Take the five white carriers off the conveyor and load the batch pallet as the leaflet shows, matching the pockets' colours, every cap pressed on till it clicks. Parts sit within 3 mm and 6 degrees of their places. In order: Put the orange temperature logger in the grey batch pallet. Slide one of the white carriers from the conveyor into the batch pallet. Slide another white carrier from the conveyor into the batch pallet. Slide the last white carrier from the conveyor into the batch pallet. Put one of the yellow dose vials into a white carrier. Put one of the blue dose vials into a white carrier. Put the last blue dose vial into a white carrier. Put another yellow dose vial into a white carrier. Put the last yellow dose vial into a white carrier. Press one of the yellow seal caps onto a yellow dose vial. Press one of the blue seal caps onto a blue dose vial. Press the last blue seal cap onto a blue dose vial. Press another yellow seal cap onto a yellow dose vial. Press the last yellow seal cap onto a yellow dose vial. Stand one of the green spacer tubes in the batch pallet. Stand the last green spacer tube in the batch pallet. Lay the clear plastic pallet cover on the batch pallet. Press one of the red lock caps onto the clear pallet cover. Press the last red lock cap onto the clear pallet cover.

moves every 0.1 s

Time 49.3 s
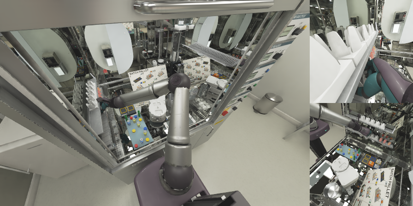C545 R401639369437574479455486588029t515516625i515577625m506544574r490540566l478539559e526567343

hold
hold
hold
hold
hold
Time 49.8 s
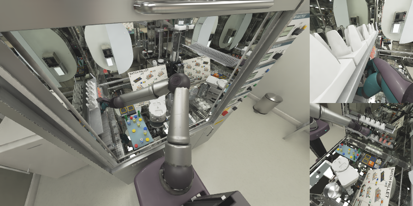C545 R401640369437574479455486588029t515516625i515577625m506544574r490540566l478539559e526567343

Rt500506500i500495500
R501499498
Ri500495500
Rt500501500i500498500
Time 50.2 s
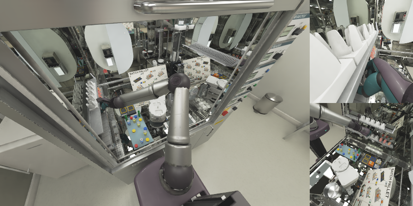C545 R401640369437575479455487588024t515520625i515574626m506544574r490540566l478539559e526567343

Rt501505499i501494499m500500499r500500499l500500499
Rt501510498i501490498m500500497r500500497l501500497
Rt501512498i501488498
Rt501512498i501488498m500500497r500500497
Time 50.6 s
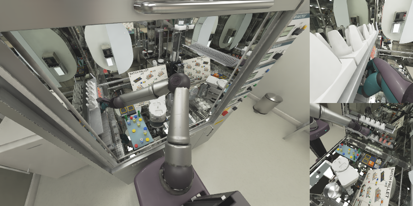C545 R401640369437575479455487588022t515521624i515573625m506544571r490540563l479539556e526567343

Rm500500497r500500497l501500498
Rm500500497l500500498
Rm500500497r500500497l500500498
Rm500500497r500500497l500500498
hold
Rm500500497r500501497l500501498
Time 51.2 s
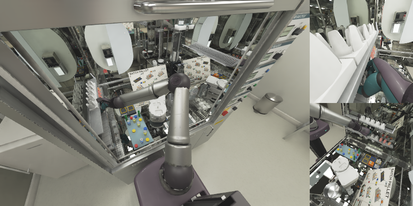C545 R401640369437575479455487588023t515521625i515572625m506544566r490540558l479540553e526567343

hold
hold
R500495499m500501498r500501499l500501499
R500492499
R506490502
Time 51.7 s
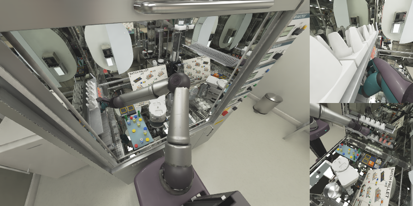C545 R401639369437574479455487588023t515521625i515572625m506545563r490542557l478541551e526566342

R515491505r499501499
R524493509
R529496512501500499500
R527500512502501496500
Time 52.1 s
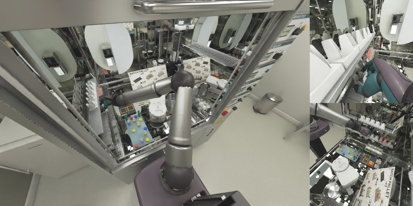C545 R406637371437575479455486588023t515521625i515572625m506545563r490542556l478541551e529562339

R524504510504501493500
R521508508505501491500
R520510507506501489500
R520512508506502489500
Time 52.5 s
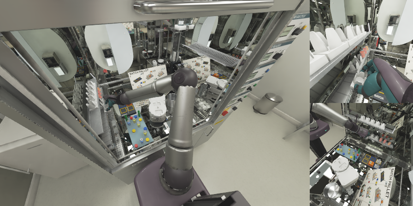C545 R413638374442580483455486588022t516521625i515572625m506545563r490542556l478541551e527556333

R520511508506502488500
R522507509506502487500
R524500510507502486500
R519497513506502489500
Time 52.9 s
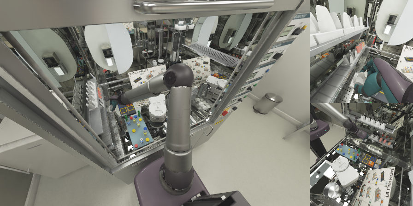C545 R421643378455589490455487588022t516521625i515572625m506545563r490542556l478541551e518547324

R512500515505502493500
R504512525503502495500
R498525535503502495500t499512498r500501500
R494534545503502495500
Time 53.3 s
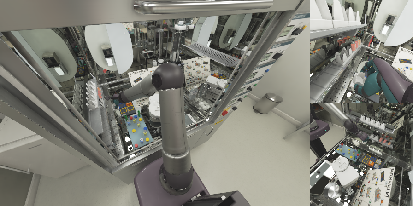C545 R423644384460592494455486588022t516521625i515572625m506545563r490542556l478541551e509546321

R492539551503502494500
R492542554503502494500
R491543555503502494500
R491543555504502494500t502511498
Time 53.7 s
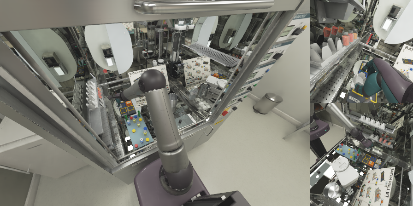C545 R421659402467594498456487589022t514522625i515572625m506545563r490543556l478541551e496557329

R492543556504502494500
R492541553504503495500
R492539550504502495500
R494532539503502496500
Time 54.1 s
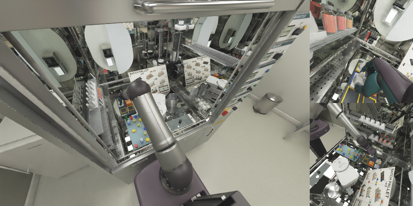C545 R418672419473596501458487590022t515522625i515572625m506545563r490543556l478541551e482572334

R496525527
R498516515
hold
hold
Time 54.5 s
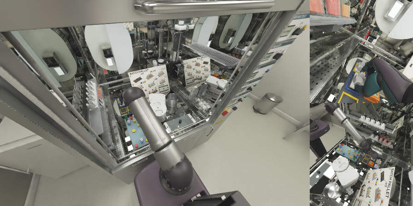C545 R417679426475597503458486590022t515522625i515572625m506545563r490543556l478541551e476581337

hold
hold
hold
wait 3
R501500499499500500500
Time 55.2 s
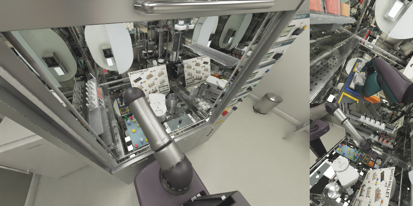C545 R417679426475597503458486590022t515522625i515572625m506545563r490543556l478541551e476582337

R499500499498500500500
R498501499496500500500
R498501499496500501500
R499502500
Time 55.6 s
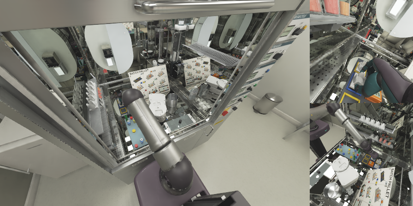C545 R416680426475597500458489590022t515522625i515572625m506545563r490543556l478541551e474583336

R501504500
R501506500
R501508500
R501508500
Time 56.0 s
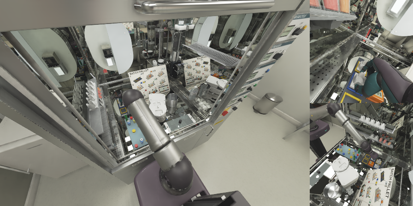C545 R416682426474597499458490590022t515522625i515572625m506545563r490543556l478541551e474585337

R502507499
R502505499
R502503499
R501502499
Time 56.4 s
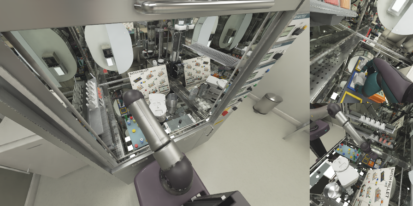C545 R416684426475597499458490590022t515522625i515572625m506545563r490543556l478541551e475586338

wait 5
R501500499
hold
hold
Rt501506499i501495499
Rt500499500i500499500
R501499499t500498500i500502500
R501498499t500496500i500504500
R501491498t500496500i500504500
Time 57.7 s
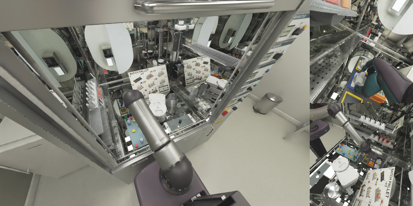C545 R416684426475597499458490590025t515519625i515574625m506545563r490543556l478541551e474586338

R501482496499500501500
R501466488498499504500i500501500m500499505r500498503l500499501e506474490
R500453478497499507500m500498507r500497504l501498505
R499445466496498511500m500498508r500498507l500499504
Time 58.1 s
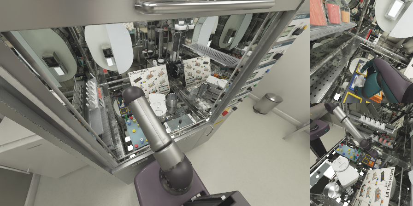C545 R415674422470595497458490590029t515516625i515577625m506543568r490540560l478540554e476579335

R498442458495497514500m500500506l500499503
R498442453494496515500m500501504r500500504l500500502
R497441451494496516500
R497441450493496516500r500500502l501500502e544459483
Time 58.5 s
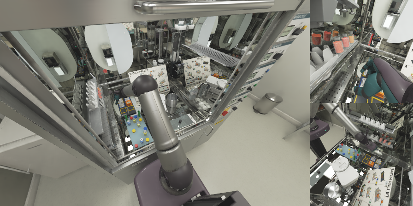C545 R413656408455589490457488590029t515516625i515577625m506544573r490540564l478540557e490563332

R497442449493496516500m500500501e541463481
R497444450493496516500l500500502e536467479
R497448453494496515500r500500501l500500502e532472479
R498457462495497513500
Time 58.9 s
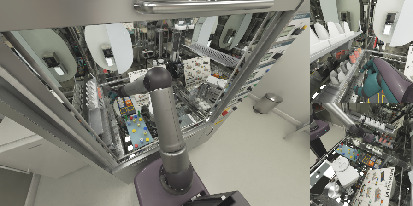C545 R411638393442580483456487589029t515516625i515577625m506544574r490540566l478539559e503552326

R498469472496497509500
R499481483
R500491491499499503500
R501496496
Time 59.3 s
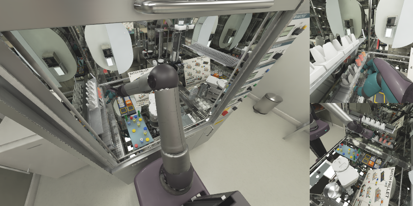C545 R411632387437575480455486588029t515516625i515577625m506544574r490540566l478539560e507548322

hold
hold
hold
hold
R495501498
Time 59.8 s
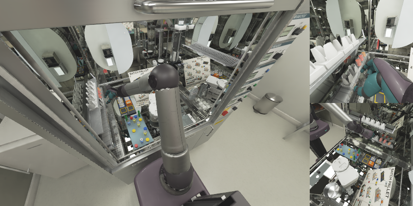C545 R411632387437575480455486588029t515516625i515577625m506544574r490540566l478539560e507548322

R488503496
R476508492
R467512489499499500500
R466514487
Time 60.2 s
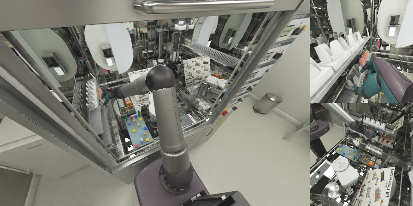C545 R403635385437575479455487588029t515516625i515577625m506544574r490540566l478539560e505550324

R471514488
R480512490
R488509493
hold
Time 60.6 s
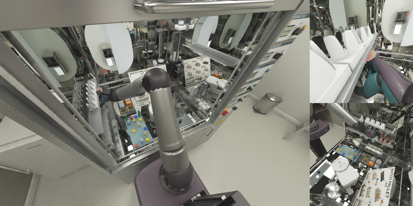C545 R396639382437575479454487588029t515516625i515577625m506544574r490540566l478539560e501553328

R498503497
hold
hold
hold
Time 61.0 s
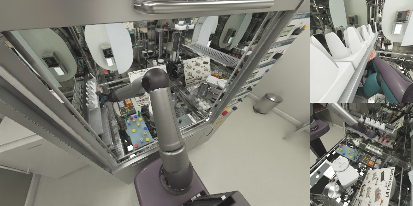C545 R396639382437575479454487588029t515516625i515577625m506544574r490540566l478539560e501554328

hold
Rt500506500i500495500
R502499498
Ri500495500
Rt500501500i500499500
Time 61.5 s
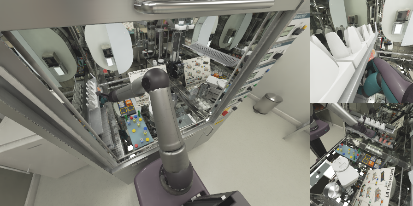C545 R396639381437575479454487588024t515520625i515574625m506544574r490540566l478539560e501554328

Rt501505499i501494499m500500499r500500499l501500499
Rt501510498i501490498m500500497r500500497l501500497
Rt501512498i501488498
Rt501512498i501488498m500500497r500500497
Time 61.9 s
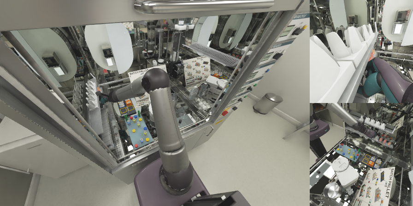C545 R396639381437575479454487588023t515521624i515573625m506544572r490540564l479539557e501554328

Rm500500497r500500497l501500498
Rm500500497l501500498
Rm500500497r500500497l500500498
R502498500m500500497r500500497l500500498
hold
Rm500500497r500501497l500501498
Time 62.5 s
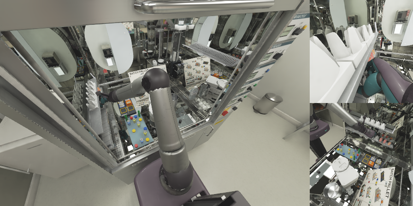C545 R396639381437575479454487588023t515521625i515573625m507544567r490540560l479540554e501554328

hold
R501499499
Rm500501498r500501499l500501499
hold
R501497499
R500494498r500501499l500501499
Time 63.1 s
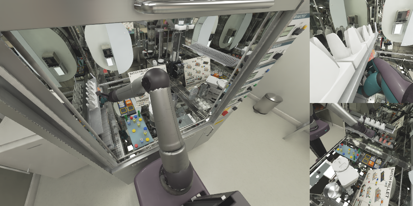C545 R396639381437575479454487588023t515521625i515573625m507545563r490541557l478541552e501554328

R503491500
R510491503
R519493508
R527495511
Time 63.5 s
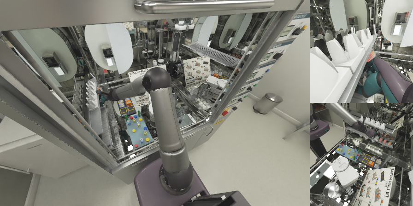C545 R398637382437575479454487588023t515521625i515573625m507545563r490542556l478542551e502552327

R529498512501501499500
R527501511503501496500
R524506509504501492500
R521509508505501490500
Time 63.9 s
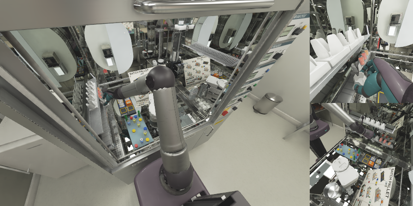C545 R405636386439577480455486588023t515521625i515573625m507545563r490542556l478542551e505550325

R519511507506502489500
R520512508506502489500
R521510509506502488500t499512498r499501500
R525503510507502486500t498510498i501491498
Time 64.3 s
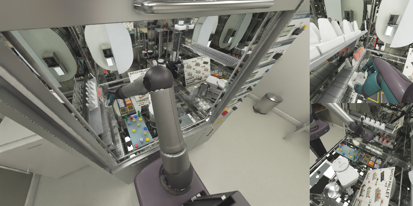C545 R411640389448584486455487588023t516521625i515572625m507545563r490542556l478542551e502549322

R523500510507502486500t499506499i501494499
R518502510506502490500t500507499i501493499m500500501l501499501
R512514513504502493500t501506499i501494499r500500501
R510527518504502494500t500505499i500495499m500500502l501499502
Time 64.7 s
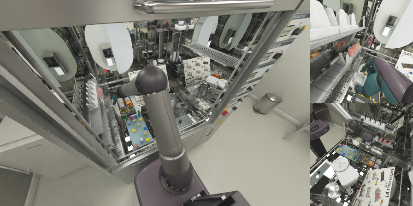C545 R418643393460591493455487588023t514521625i515573625m507545563r490543556l478541551e497547318

R510540524504503493500m500500502r500499502
R510548528504503492500m500499502
R510552529504503492500t501506499l500500501
R510553529505503492500m500500501r500500501
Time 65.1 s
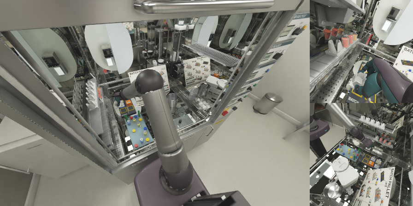C545 R421654400466594498456487589023t514520624i515573625m507544566r490542558l479541553e495555326

R509553525504503493500t501507499i501494499
R508551521504503494500t501508499i501493499r500500499
R506544515503502496500t500507499i501494499m500500499l501500499
R504534509t500505499i500495499
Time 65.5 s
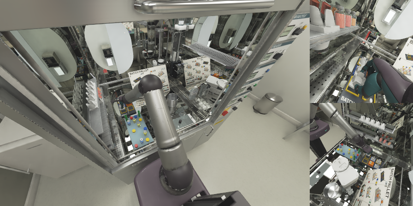C545 R424671408474597502458486590023t515521624i515573625m506544566r490542559l478541553e496567338

R503522504l501500500
Rm500500501r500500501
R501505500t500506499
hold
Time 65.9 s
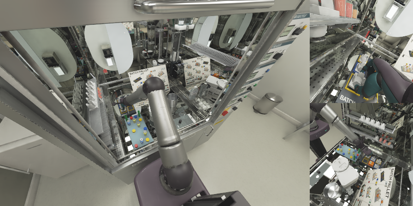C545 R424679410475597504458486590023t515520624i514572625m507544566r490542558l479541553e499572342

hold
hold
hold
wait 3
R501500500498497500500
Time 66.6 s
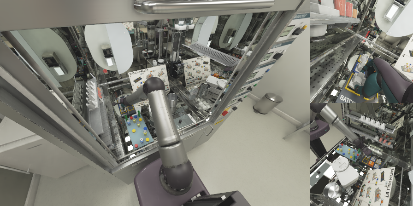C545 R424679410475597504458486590023t515520624i514573625m506544566r490542559l479541553e499572343

R501500501496494501500
R500500502495492501500
R500500502495491502500
R501501500e491503499
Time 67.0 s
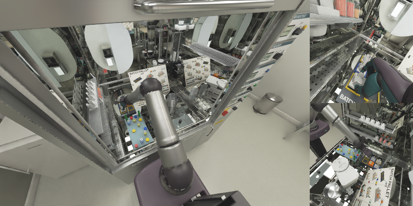C545 R424680410474597498452489587023t515520624i514573625m506544566r490542559l479541553e496572342

R501503500498496501500e496505501
R501505499
R501507499
R501507499
